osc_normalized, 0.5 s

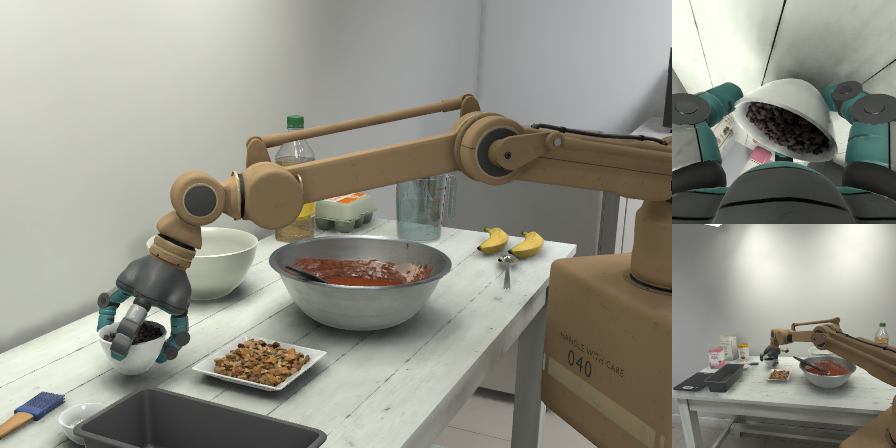R 918 -29 56, 45 6 -89, -56 79 -23, 81, tips 0 -51 119, 42 24 119, -46 27 119. Camera 1008 1111 509, -31 -92 -25, -95 32 2

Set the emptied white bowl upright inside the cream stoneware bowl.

[-0.001, -0.001, 0.045, 0.000, 0.001, -0.021, 0.00, 0.000, 0.000, 0.000, 0.000, 0.000, 0.000, 0.000, 0.000, 0.000]
